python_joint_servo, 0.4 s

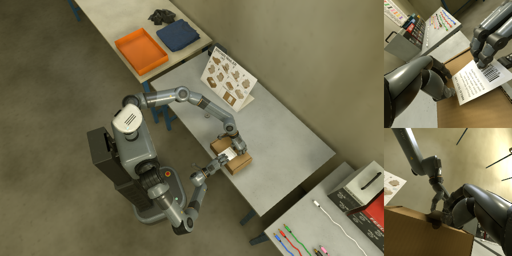R joints 12 57 -64 99 -92 -60 154, 516 -139 917, 86 30 -41, 45 -9 89, 17, tips 17 29 123, 25 62 124, 6 62 124, -14 62 121. L joints 85 19 -109 50 -37 30 132, 620 -123 896, -1 0 -100, -39 92 0, 24, tips 17 -27 124, 26 -70 125, 6 -66 125, -14 -67 121. Torso joints 701. Base. Camera 162 -639 2438, 14 45 -88, 93 -36 -3
right.servo_j([0.218, 0.990, -1.118, 1.725, -1.600, -1.049, 2.691])
right.gripper.move(0.017)
right.move_thumb(0.017, 0.029, 0.123)
right.move_index(0.025, 0.062, 0.124)
right.move_middle(0.006, 0.062, 0.124)
right.move_ring(-0.014, 0.062, 0.121)
left.servo_j([1.483, 0.334, -1.901, 0.873, -0.648, 0.518, 2.308])
left.gripper.move(0.024)
left.move_thumb(0.017, -0.027, 0.124)
left.move_index(0.026, -0.070, 0.125)
left.move_middle(0.006, -0.066, 0.125)
left.move_ring(-0.014, -0.067, 0.121)
torso.move(0.701)
base.move(0.000, 0.000, 0.000)

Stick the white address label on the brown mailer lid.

right.servo_j([0.216, 1.263, -1.102, 1.780, -1.582, -1.014, 2.866])
right.move_thumb(0.017, 0.030, 0.123)
right.move_index(0.025, 0.063, 0.124)
right.move_middle(0.006, 0.063, 0.124)
right.move_ring(-0.014, 0.064, 0.121)
left.servo_j([1.489, 0.348, -1.910, 0.909, -0.659, 0.500, 2.326])
left.move_thumb(0.016, -0.027, 0.124)
left.move_index(0.026, -0.066, 0.125)
left.move_middle(0.006, -0.067, 0.125)
left.move_ring(-0.015, -0.067, 0.121)
torso.move(0.699)
